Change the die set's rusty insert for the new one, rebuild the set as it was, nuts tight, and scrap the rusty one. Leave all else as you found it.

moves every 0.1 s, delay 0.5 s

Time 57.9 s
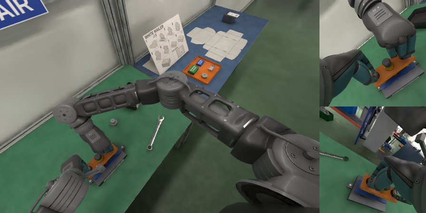C556 R445645295500600499571500429004t517533625i516560625m507544563r490542556e511586322 L428645273500600501573500431004t514467624i516441625m506455562r490457556e409599171

R501500500500520500500t500497500i499503500m500499500r500499500e513499511 L500500501499519500500t500502500i500497500
R501500500500531500500t500496500i499504500 L500500501499532500500t500504500i500496500
R501500501501541500500 L500501500499542500500
R500500500500547500500 L501501500499549500500e491470482
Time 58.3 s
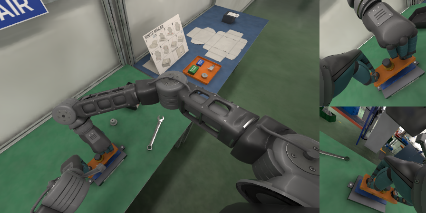C556 R445645295500600500570500428004t517533625i516560626m507545563r490543556e511586322 L428645273500600501572500430005t514468625i516441625m506455562r490457556e409599171

R500500500500546500500 L501501500500548499500e489457492
R500500500500541500500 L498499500500542499500t500499500i499499500m500500502r500502504e492463501
R500500500500537500500m500500503r500499503 L498499500500537499500m500501506r500501505e496478505
R501501500500536500500t499500500m500500504r500499505 L500500500500537499500t501499500m500501508r500501505
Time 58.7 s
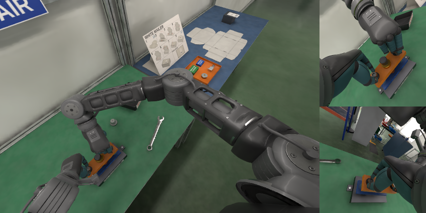C556 R445645295500600500535500406010t516529625i515564626m507544563r490542556e519587328 L429645273499600500537500407011t514472625i516437625m506455563r490457556e407596164

R501500500500536500500m500500509r500498506e528493511 L500500500500537500500m500500505r500501506
R500500500500536500500r500499506 L500500500500538500500m500500502
R500500500500537500500r500500505 L500500500500538500500m500500502r500501504
R500500500500537501500m499500502r500500504 L500500500500538499500
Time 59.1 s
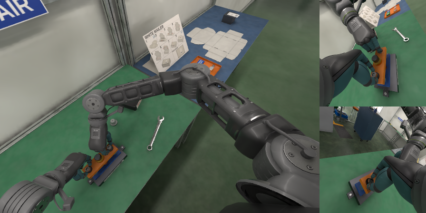C556 R445645295500600501474501403011t516528625i515565626m507544563r490542556e534587336 L429645273499600500476500403011t514472625i515436626m507456565r490459559e404582163

R500500500500537501500m499500502 L501500500500538500500m500500502e504505530
R500500500500537500500e511507501 L501500500500539500500m500500502
R500500500500539500500 L499500500500540500500m500500502
R500500501500541500500m500500501 L499500500500541500500m499500502
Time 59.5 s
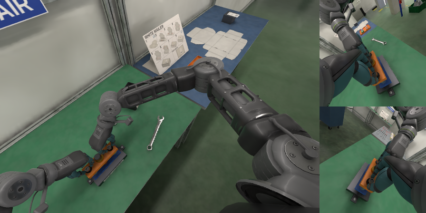C556 R445645295500600501429501430011t515528625i515565626m507544572r490540564e544584339 L429644273499600500429500429011t515472625i515435626m507456570r490460565e404584169

R499499502500543500500 L500500500500543500500e511495540
R499500502500546500500 L500500500500546501500m500500501
R499500500500549501500 L499500500500549501500m500500501
R499500500501551501500 L500500499500552501500
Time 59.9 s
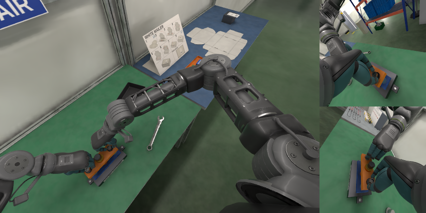C556 R445645295500600501403501476011t515528625i515565626m506543574r490540566e549585340 L429645273500600501402500479011t515472625i515435626m507457573r490460566e406587183

R500500500501544500500 L500500500500545500500e515491531
R500499500500534500500 L500500500499534501500
R500500500500520499500 L499500500499519501500e506490512
hold
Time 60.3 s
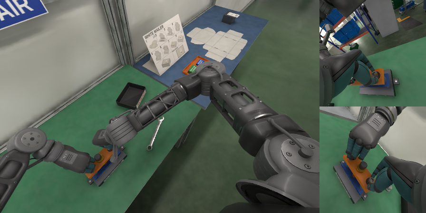C556 R445645295500600500408500540011t515528625i515565626m506543574r490540566e543591337 L429645273501600501410500543011t515472625i515435626m506457574r490460566e412585199

L500500500500501500500
R500500500500500500500
R500500500
Rt500505500i501495500 Lt500495500i500504500
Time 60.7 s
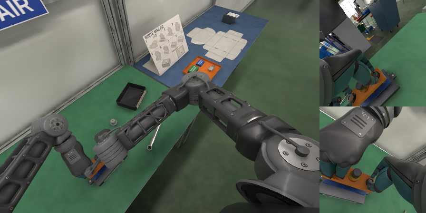C556 R445645295500600500439500579011t515528625i515565626m506543574r490540566e532596332 L429645273501600500442500582011t515472625i515435626m506457574r490460566e417582209

R500500500500499500500t500506500i501494500 Lt500494500i501506500
R500500500500498500500t500506500i501494500 L500500500500498500500t500494500
R500500500500495500500t500502499i500498499 L500500500500495500500t500499500i500502500
R500500500500492500500t500506498i501493498m500500499 L500501500500492500500t501494498i501506498m500500499
R500500500500482500500t501512496i502488496m500500497r500500497 L500501500500482500500t501488496i502512496m500500497r500500497
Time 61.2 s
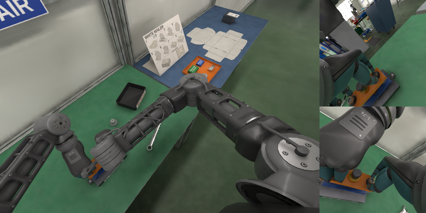C556 R445645295500600500440500580011t515528625i515565626m506543574r490540566e532596332 L429645273501600500443500582010t515471625i515435626m506457574r490460566e417582209

R500500500500470500500t501516495i502484495e522488512 L500500500501469500500t501484495i502515495
R500500500500459500500t501515495m500500497r500500497 L500500500501458500500t502485495i502514495m500500497r500500497e485505471
R500500500500452500500m500500497r500500497 L500500500500452500500t503485495i502514495m500500497r500500497
R500500499500452500500m500500497r500500497 L500500500500451500500m500500497r500500497e483502461
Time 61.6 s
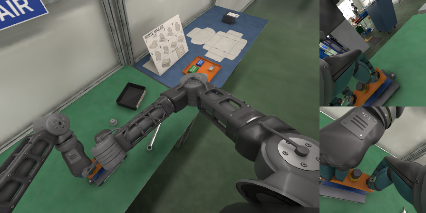C556 R445645295500600500436500577005t515532625i516561626m506543574r490540566e534596333 L429645273501600500439500580006t515468625i516438626m506457574r490460566e416582208

R500500499499455500500m500500497r500500497e516482508 L500500500500454500500m500500497r500500497
R500500499499458500500 L500499500500458500500
R500500500499461500500m500500497r500501497 L500500500500460499500m500500497r500499497
R500500500499462500500 L500500500500461499500
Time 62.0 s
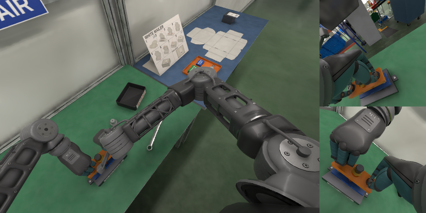C556 R445646295501600501408500539004t516533624i516560626m506544571r490540563e544590338 L429645273500600501409500542003t514467624i516440625m506456571r490460563e411585197

R500500500499462500500 L500500500501462500500e494495467
R500500499500462500500m500500497r500501499 L501500500501462500500m500500497r500499499
R501500499500461500500e481502495 L501500500500461500500e495482474
R501500499499462500500 L500500500500462500500
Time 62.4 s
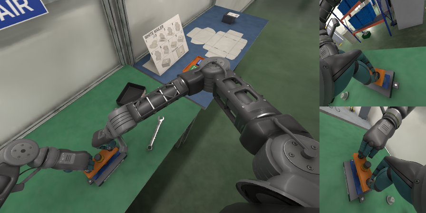C556 R445645295500600501403500477004t515533624i516560626m506544568r490540559e549584340 L429645273499600500402499478004t515467624i516440625m506456568r490460559e406584181

R500500500499465500500m500501498r500501499 L500500500500464500500m500499499r499499499
R501501499500466500500 L501501500501466499500
R500500500500466501500e473502490 L501500500500465500500e501504491
R500500500500465500500 L501500500500464500500e503523493
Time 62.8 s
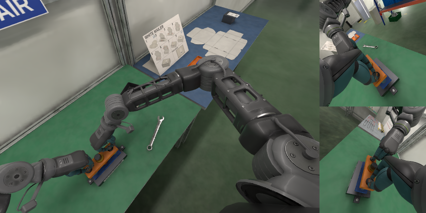C556 R445645295500600501429501430004t515533624i516559626m506544565r490541557e543584339 L429645273499600500429500430004t515467624i516441625m506456565r490458557e403580169

R501500500500464500500 L500501501500463500500t504484495e505535495
R500500500500459500500 L500501501500457500500e508543503
R500499500500453500500 L500500501500451500500
R500499500500457500500 L499500500500455500500
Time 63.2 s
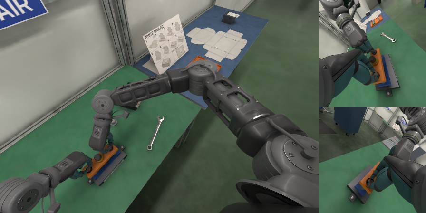C556 R445645295500600500473500404004t515533624i516559626m506545562r490543556e533587335 L429645273500600500473500404004t514467624i516441625m506455563r489457556e403577163

R500500500501467500500 L499500501500466501500
R500501500501481500500 L500500501500480501500
hold
L500500501
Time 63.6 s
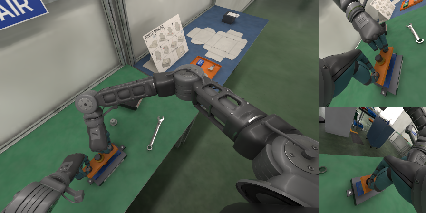C556 R445645295500600499529499404004t515533624i516559626m506545562r490543556e519586328 L429645273500600500530500405004t514467624i516441625m506455563r489457556e406591164

R500500500501500500500
Rt500513496i502488495 Lt504486496i501511496
Rt500505499i501495499 Lt502494499i501505499
Rt500499500i500501500 Lt500501500i500499500
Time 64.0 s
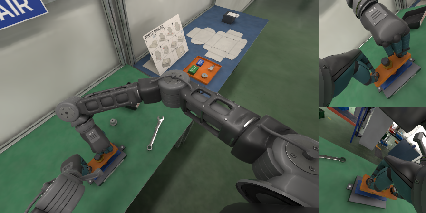C556 R445645295500600499564499423005t516532624i516559626m506545562r490543556e512586323 L428645273500600500566500425004t515467624i516441625m506455563r489457556e407595170

R500500501t500498500i499503500 Lt500503500i500497500
Rt500496500i499505500 Lt500504500i500495500
Rt499489499i499513499m500499504r500499504 Lt501509500i500489500m500502503r500501504
Rt500491500i500511500r500499505 Li499491500m500503505r501502506
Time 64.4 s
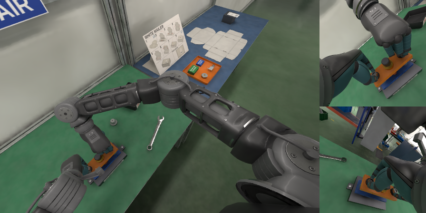C556 R445645295501600499565499424005t516532624i516559625m506545562r490543556e512586323 L428645273500600500566501425005t515468624i516441625m506455563r489457556e407595170

Rt500495500i500507500m500499508r500499505 Lt500505500m500501509r501503507
Ri500501500m500500506r500499505 Lm500500506r500501505
Rt500501500m500500506r500499505 Lm500499505r500500504
Rm500499503
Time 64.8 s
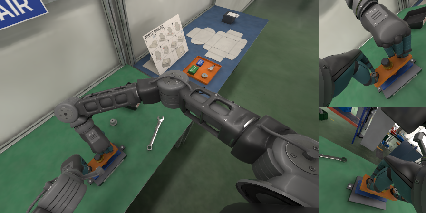C556 R445645295501600500565500424010t516528625i515563626m506545562r490543556e512586323 L429645273500600500566500425011t514472625i516437625m506455563r489457556e407595170

R500498500m500500502e500495501 L500498500r500500502
R500494500m500500502 L500494500m500499502
R500488500 L500487500
R500483500 L500483500
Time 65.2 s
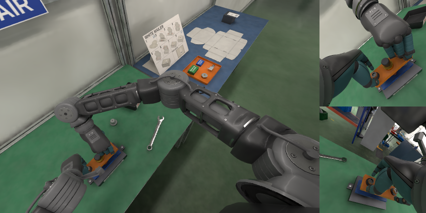C556 R445645295500600500565500424021t516521625i515572625m506544570r490541563e512586323 L428645273500600500566500425020t515478625i515429625m506457571r490460564e407595170

R500484500 L500484500
R500488500 L500489500
R500494500 L500494499
hold
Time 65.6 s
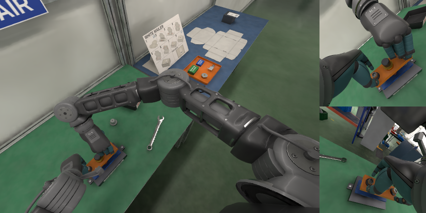C556 R445643295500600500565500424020t516522624i515572625m506543573r490541565e512584324 L429643273500600500566500425021t515478625i515429625m507457574r490460566e407594170

hold
hold
hold
Li500499500
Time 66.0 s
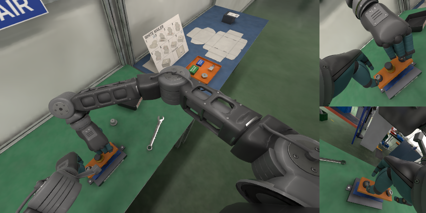C556 R445637295500600500564500424020t516522624i515572625m506543574r490541566e512582324 L429637273500600500566500425021t515478625i515429625m507456574r490460566e406592171

Lt500506501i501492502m499500508
Lt500517501i503482502m498492528
Lt500527500i506473500m497466546
Lt501527498i506478498m499444541
Lt501519497i506484497m501453523
Lm503467504
Lm502486499
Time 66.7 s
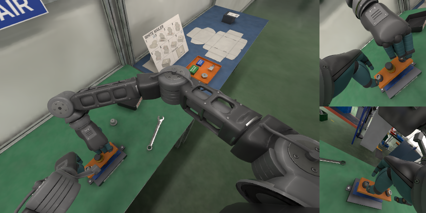C556 R445637295500600500564500424020t516522624i515572625m506543574r490541566e512582324 L429637273500600500566500425026t515481625i516423627m506457579r490460566e406592171

hold
Ri500501500
Rt499494501i501508501m499501508
Rt499483502i503518502m498508528
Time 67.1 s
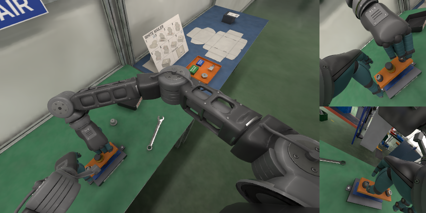C556 R445637295500600500564500424020t516522624i515572625m506543574r490541566e512582324 L429637273500600500566500425094t515510624i523398626m505404626r490460566e406592171

Rt500474500i506527500m498533546
Rt500474498i506524498m499556541
Rt500481497i506514498m500549524
Ri503507498m503533505
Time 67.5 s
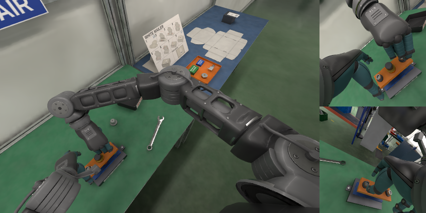C556 R445637295500600500564500424021t516522624i515572625m506543574r490541566e512582324 L429637273500600500566500425096t516512623i524395624m506394625r490460566e406592171

Ri502503499m502514499
hold
hold
R503500503500505500500t500516501i500489500m500488500 L501500501500499500500t499484501i500512501m500512500
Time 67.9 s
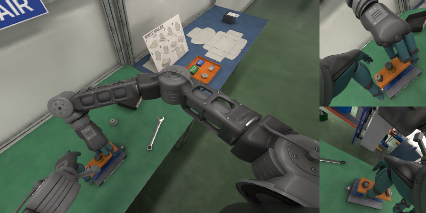C556 R445637295500600500564500424083t515494625i521601626m504584624r490541566e512582324 L429637273500600500566500425096t516512623i524395624m506394625r490460566e406592171

R506499506500510500500 L501500502
R509498510500515500500t500514501i500490500m500488500 L503500505500498500500t500486501i500512500m500512500
R509498512500518500500m500490500 L505501506500497500500t500496500i500509500m500511500
R510498513500519500500t500504500i500495500m500495500e525498516 L507501508500496500500t500496500i500504500m500505500
